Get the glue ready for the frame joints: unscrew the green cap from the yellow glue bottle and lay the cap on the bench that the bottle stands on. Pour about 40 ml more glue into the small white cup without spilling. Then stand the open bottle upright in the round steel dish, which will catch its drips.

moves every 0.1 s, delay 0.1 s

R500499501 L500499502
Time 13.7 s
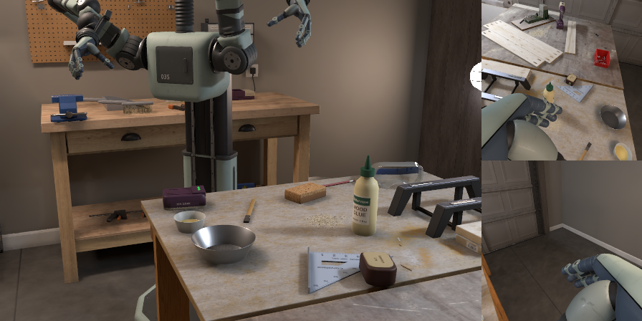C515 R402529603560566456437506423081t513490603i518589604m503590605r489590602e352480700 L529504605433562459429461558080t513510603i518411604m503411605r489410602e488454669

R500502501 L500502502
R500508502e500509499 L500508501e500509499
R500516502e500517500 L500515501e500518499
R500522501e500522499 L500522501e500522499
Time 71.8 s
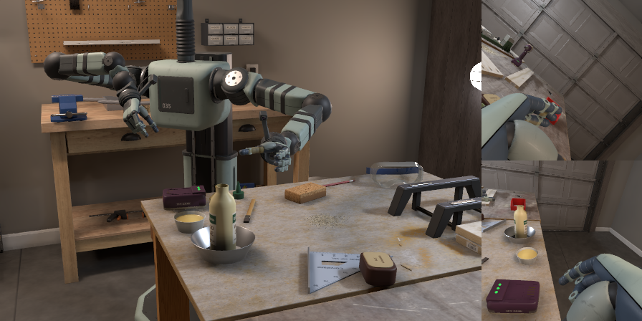C515 R435575614562576483474500403038t512505604i512573605m505537562r492534555e352533677 L510570530433492426426500567080t512510603i517411604m503410605r490410602e558562641

hold
hold
hold
hold
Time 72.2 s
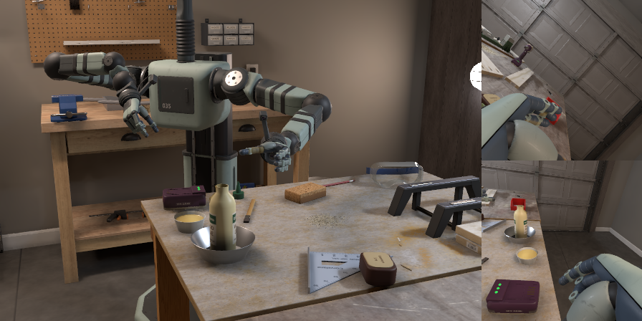C515 R435575614562576483474500403038t512505604i512573605m505537562r492534555e352533677 L510570530433492426426500567080t512510603i517411604m503410605r490410602e558562641

done
